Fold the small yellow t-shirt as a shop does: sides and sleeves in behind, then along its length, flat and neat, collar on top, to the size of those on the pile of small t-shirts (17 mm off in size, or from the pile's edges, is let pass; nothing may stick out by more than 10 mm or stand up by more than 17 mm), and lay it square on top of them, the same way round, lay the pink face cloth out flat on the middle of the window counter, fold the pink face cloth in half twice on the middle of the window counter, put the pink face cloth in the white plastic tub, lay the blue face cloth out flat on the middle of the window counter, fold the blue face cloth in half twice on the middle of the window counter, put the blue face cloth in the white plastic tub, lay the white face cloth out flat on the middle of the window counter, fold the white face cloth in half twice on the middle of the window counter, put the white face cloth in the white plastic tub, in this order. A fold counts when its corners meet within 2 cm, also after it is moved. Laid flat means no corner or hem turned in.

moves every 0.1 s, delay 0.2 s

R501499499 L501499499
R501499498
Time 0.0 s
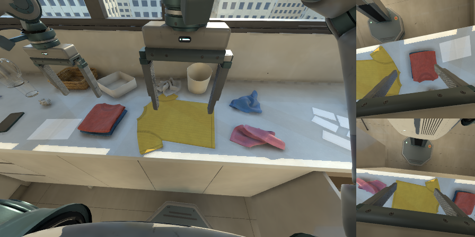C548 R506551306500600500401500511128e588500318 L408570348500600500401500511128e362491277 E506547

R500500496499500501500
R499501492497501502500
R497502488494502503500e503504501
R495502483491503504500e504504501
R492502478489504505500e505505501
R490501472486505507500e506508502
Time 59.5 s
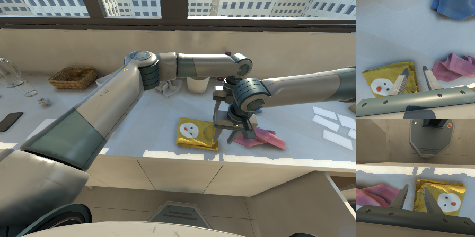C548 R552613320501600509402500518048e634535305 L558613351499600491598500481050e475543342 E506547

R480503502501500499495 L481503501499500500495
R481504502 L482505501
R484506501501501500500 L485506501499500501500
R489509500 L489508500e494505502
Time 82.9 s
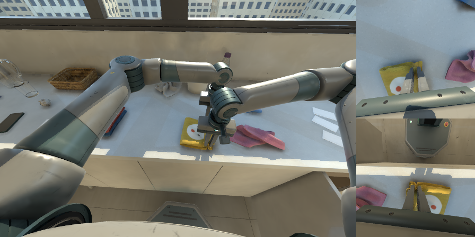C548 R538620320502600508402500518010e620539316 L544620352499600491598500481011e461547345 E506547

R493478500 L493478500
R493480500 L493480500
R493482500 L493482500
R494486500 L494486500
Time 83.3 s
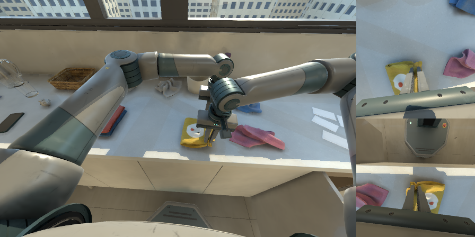C548 R536613320502600509402500519010e619534316 L542613353498600491598500481011e459543345 E506547

R496491500 L495490500e499494500
Le500496500
hold
R499499499
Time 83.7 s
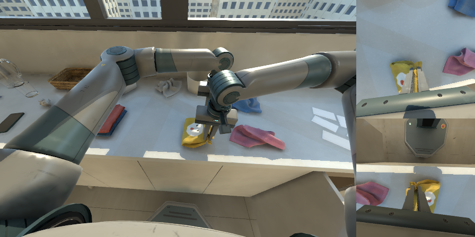C548 R535609321502600509402500519010e617530317 L540608353498600491598500481011e457540346 E506547

hold
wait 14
R495490500 L495490500
R490481501500499500500 L490481501500499500500
R486473502500498500500 L485473502
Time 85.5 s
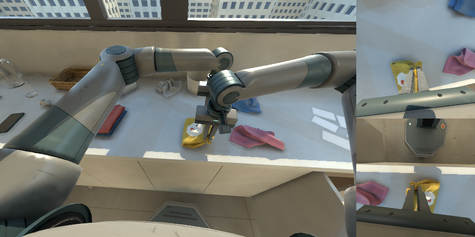C548 R535609321502600509402500519010e617530317 L540609353498600491598500481011e457540345 E506547

R484470501 L482470502500498500500
R483468502500497500500 L480468502500497500500
R483468502500497500500e487478500 L480467503500496500500e483480498
R484469502500496500500 L479468502500496500500
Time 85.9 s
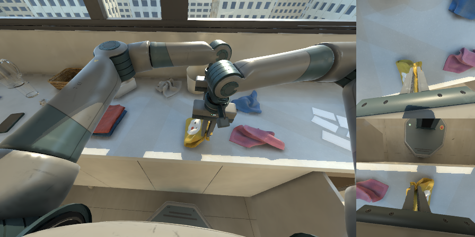C548 R531602322502600509402500517010e614526317 L536602354499600491598500482011e453536345 E506547

R484471501500495500500 L478470502500495500500
R485475500500494500500 L478475501500495500500
R485479500500493500500 L477479502500493501500
R486482501500492500500 L477482501500492501500
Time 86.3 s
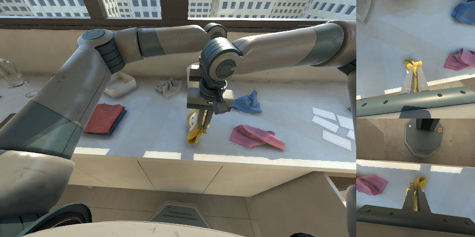C548 R526591323501600509401500513010e609518317 L530590355499600491599500487011e447529345 E506547

R487484500500489500500 L476483500500489501500
R489485499500487500500 L475485498500487500500
R491486498500484500500 L473486498500484500500
R492487498500482500500 L472487496500482500500e470491495
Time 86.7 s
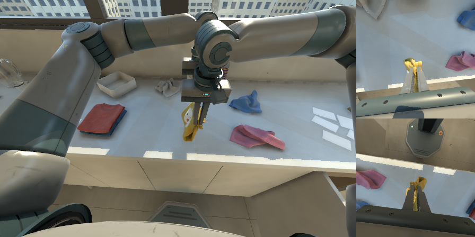C548 R521584323500600508400500504010e605514318 L522584356500600491600500496011e440525344 E506547

R493488499500480500500 L471487495500480500500e470490494
R495489499500479500504 L471488494500479500500e470490493
R496490500500478500500 L472490493499478500500e470494493
R497492500500478500500 L473492492499478500500e471494492
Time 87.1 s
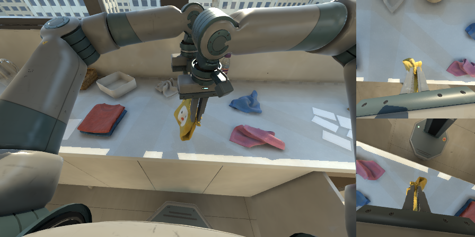C548 R519580323499600508401500484010e604514319 L513580355502600492599500516011e430523342 E506547

R498495501500479500500 L475494492500478501500
R498497501500479500500 L477497491500479501500
R498498502501480500500 L479498491500480500500
R498498503501480500500 L480498490500480500500
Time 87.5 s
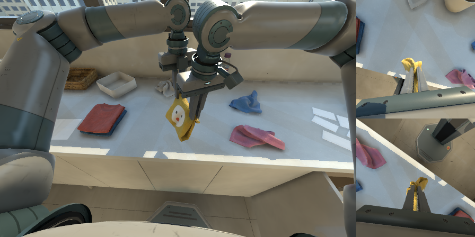C548 R518577324496600508409500459009e604515319 L504577353504600492591500541011e419520340 E506547

R498499503500481500500 L480499490500481500500
R498499503500481500500 L481499489499481500504
R499500504500481500500 L483499489499481500500
R499499504501481500500 L484499489500481500500
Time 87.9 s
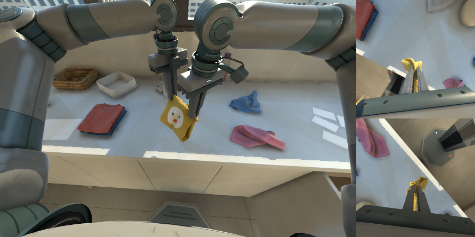C548 R517577325495600507421500439009e605518320 L497577350505600494579500561010e411518337 E506547

R498499504500481500500 L485499489500481501500e483494491
R498499504500482500500 L486499488500482501500
R498499505500482500504 L487499488500482500500
R499499505501483500500 L488499488500483500500
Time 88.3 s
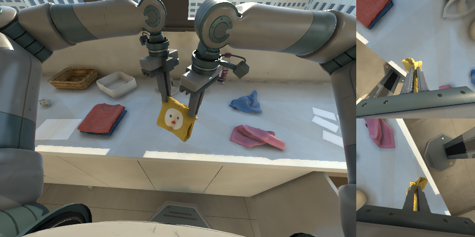C548 R517577326493600506436500423009e605521321 L491577347507600495564500577010e404518334 E506547

R499499505501483500500 L489499488500483500500
R498499504500484500500 L491499488499484500500
R498499504500485500500 L492499488499485500500
R499499504500486500500 L493499489500485500500
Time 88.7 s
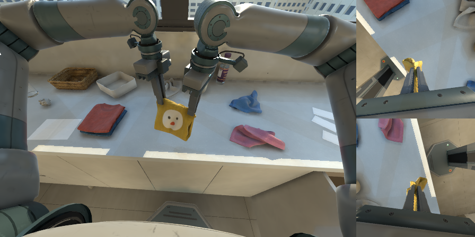C548 R516577329492600504453500412009e604523322 L487577343508600496547500588010e398516331 E506547

R500500504500486500500 L494499489500486500500
R500500504500487500500e500503501 L495499490500487500500
R500500504500487500500e499503501 L496499490500488500500
R500499504501488500500e499503501 L497499491500488500500
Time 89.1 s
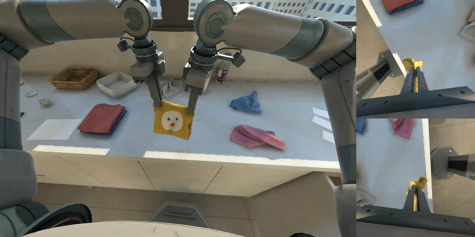C548 R515577330492600502469500405008e604525323 L484577340508600497531500595010e395515328 E506547

R500499503501489500500 L498499491500489500500
R500499502501490500500 L499498492499490500500e498494497
R500499502500491500500 L499499492499491501500
L499499494500494501500
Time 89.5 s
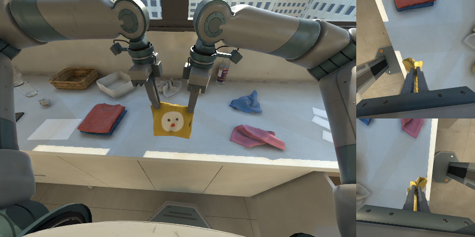C548 R515577332491600502483500401008e604526323 L483577337509600499517500599010e393513327 E506547

hold
hold
hold
hold
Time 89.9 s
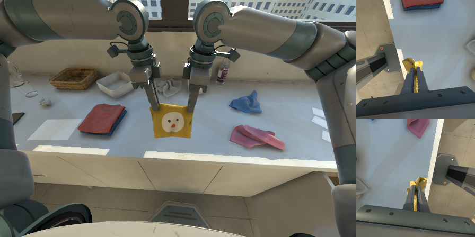C548 R515577333491600501491500400008e603527323 L482577335508600499509500600010e393512326 E506547

hold
L502499499
R502499498
hold
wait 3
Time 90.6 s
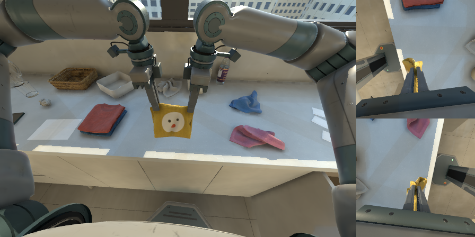C548 R515577333491600501491500400008e603527323 L483577336508600499509500600010e393512326 E506547

hold
B500503500
B500511500
B499521500
L497499499 B499531500
B498539500
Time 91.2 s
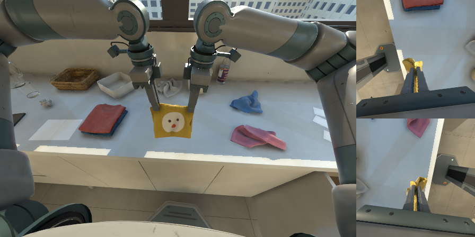C548 R515577333491600501491500400008e603527323 L482577336508600499509500600010e393512326 E506547

B498548500
B498555500
B498560500
B498564500
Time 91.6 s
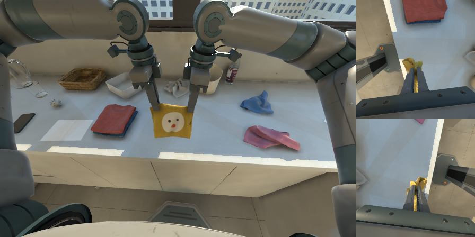C548 R515577333491600501491500400008e606527323 L483577335508600499509500600010e395512326 E506547

B498568500
B498570500
B497570500
R500499499 B497569500
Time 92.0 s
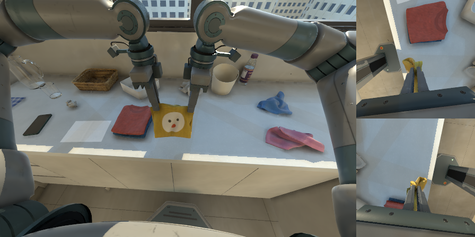C548 R515577333491600501491500400008e607527323 L483577335508600499509500600010e397512326 E506547

B498567500
B498563500
B498557500
B498550500
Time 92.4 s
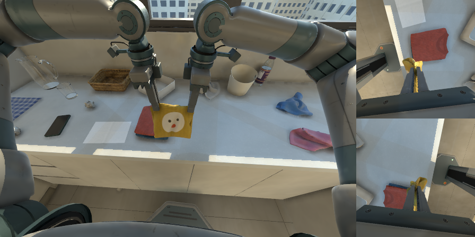C548 R515577333491600501491500400008e607527323 L483577336508600499509500600010e397512326 E506547

B498543500
B499535500
B499525500
B499515500
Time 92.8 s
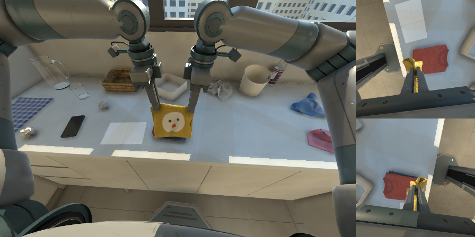C548 R516577333492600501491500400008e606527323 L483577335509600499509500600010e396512326 E506547

hold
hold
hold
hold
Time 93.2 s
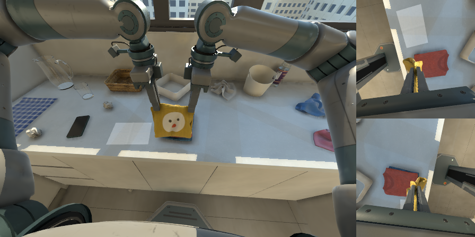C548 R516577333492600501491500400008e605527323 L483577335509600499509500600010e394511326 E506547

hold
hold
hold
hold
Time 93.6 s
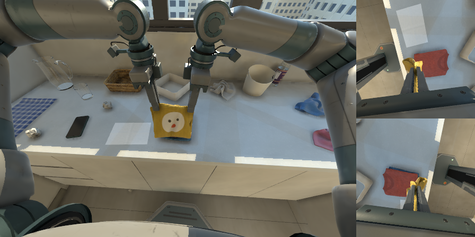C548 R515577333491600501491500400008e604527323 L483577335508600499509500600010e393512326 E506547

hold
hold
hold
hold
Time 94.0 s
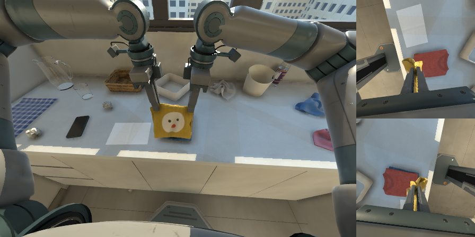C548 R515577333491600501491500400008e603527323 L483577335508600499509500600010e393512326 E506547

hold
hold
R500501502 L500501502
R500504506 L499503506
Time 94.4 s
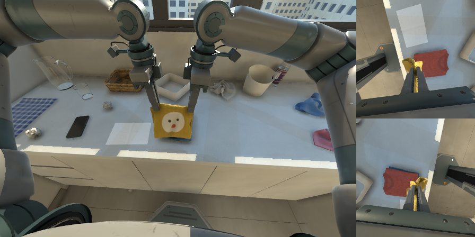C548 R515577333491600501491500400008e603527323 L483577335508600499509500600010e393512326 E506547

R499506510 L499506509
R499508512 L499507511
R499508513 L499509513
R500510513 L500509514
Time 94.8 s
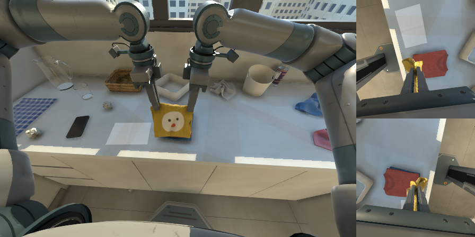C548 R515579335491600501491500400008e603528324 L482579338508600499509500600010e393513327 E506547

R500511513 L500511514
R501512514 L501512514
R501514515 L501514515
R502516515 L502516515
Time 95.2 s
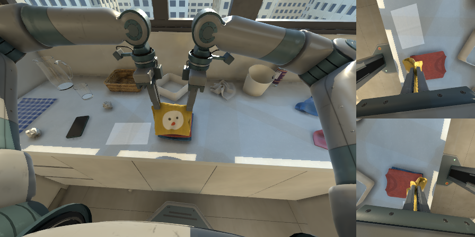C548 R515583340491600500491500400008e602531324 L482582343508600499509501600010e393516328 E506547

R502517515 L502518515
R503518516 L502518515
R503518516 L502518516
R502518517 L502518516e506510506
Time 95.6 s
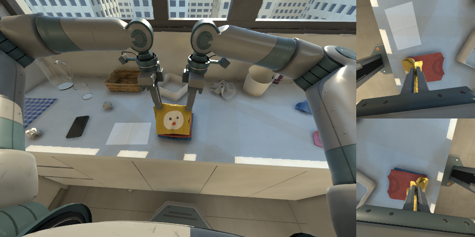C548 R515588346491600500491500400008e602535325 L483588348508600499509500600010e394519330 E506547

R502518517 L502518517
R502518517 L502518517
R502518516 L502518517
R502518515 L502518515
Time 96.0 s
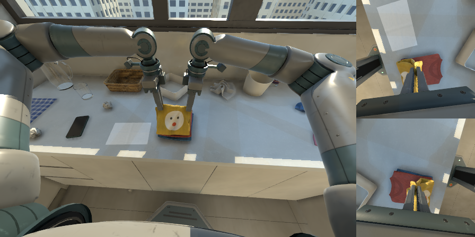C548 R516595352491600500491500400008e602539326 L483594354508600499510501600010e396523332 E506547

R502519514 L502519513
R502520512 L502520512
R502519511 L502519511
R502519509 L502519510
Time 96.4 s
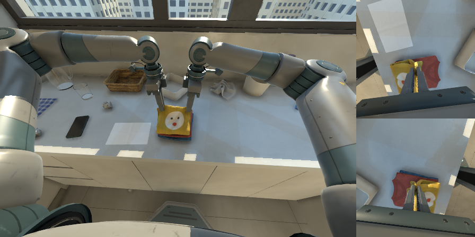C548 R516601357491600500491500400008e601544326 L484601359508600499509500600010e398527334 E506547

R502518508e498508501 L501518508
R502517506 L501517506
R501516505 L501516504
R501515503 L501515503
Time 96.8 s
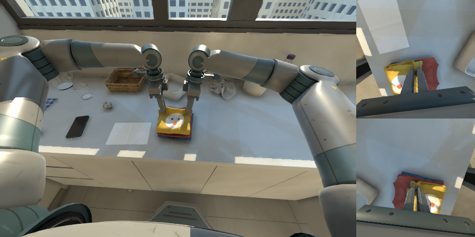C548 R517608360491600500491500400008e601548327 L484608363508600499509501600010e399531335 E506547

R501514502 L501514502e504506503
R501512501 L500512502
R501508501 L500508501
hold
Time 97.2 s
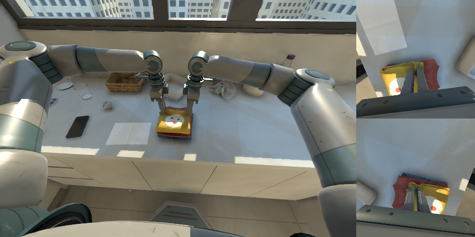C548 R517613362491600501491500400008e600550327 L485613365508600499509500600010e400535336 E506547

hold
hold
hold
hold
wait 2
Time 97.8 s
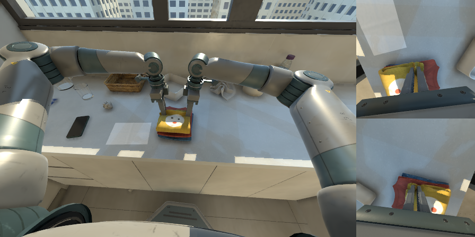C548 R517614363491600501491500400008e601552327 L485614365509600499509500600010e400535337 E506547

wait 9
R501502501499500500510 L500502501500500500510
R501503503499500500514 L500502502499500500513
R501503504 L501502504
R500501504499500500507 L501500504498500501507
R500500503498500500500 L501500503
